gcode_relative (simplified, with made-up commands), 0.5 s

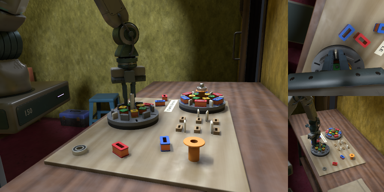R 456 58 850, -1 1 -100, 95 30 -1, 13. Camera 579 -613 1042, -10 96 -25, 99 9 -5

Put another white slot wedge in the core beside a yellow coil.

G91 G1 X0.7 Y-0.4 Z12.6 A0.0 B0.0 C0.0 S12.5
